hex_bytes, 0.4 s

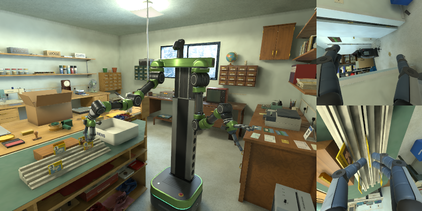R -472 474 1047, -8 96 -27, 83 -9 -56, 12, tips 0 -15 146, 12 14 147, -12 14 147. L 506 391 888, 30 31 -90, -10 95 29, 126, tips 0 75 145, 12 -74 147, -12 -74 147. Base. Camera 587, 0 22 98, 100 -1 0

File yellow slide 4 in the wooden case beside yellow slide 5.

8177FE85D800800800FFF8008418008007C98018007C2801800800800800800800000800800800800800800800800800800800800
